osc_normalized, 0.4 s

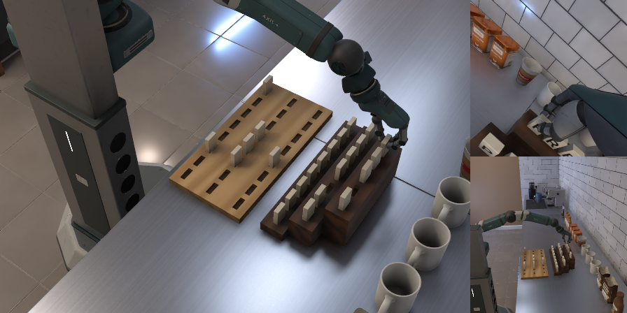R 137 -781 1005, 4 -2 -100, 2 -100 2, 7, tips 15 35 124, 24 57 125, 6 57 125. Base. Camera -839 -1092 2099, 52 39 -76, 58 -81 -2

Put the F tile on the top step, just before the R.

[0.001, -0.001, -0.019, 0.000, 0.000, 0.000, 1.00, -0.007, -0.071, 0.024, 0.004, 0.032, 0.015, 0.003, 0.027, 0.014, 0.000, 0.000, 0.000]
